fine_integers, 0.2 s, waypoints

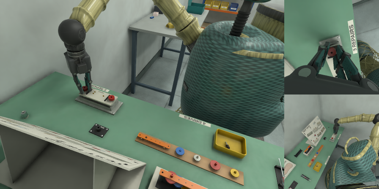R 680 46 886, 0 0 -100, -90 -44 0, 23. Camera 514 632 1329, -11 -76 -64, -99 10 6
67984,4570,88551,26636,-16602,-8,2266

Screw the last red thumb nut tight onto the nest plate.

68088,4655,88811,26517,-16797,23,3619
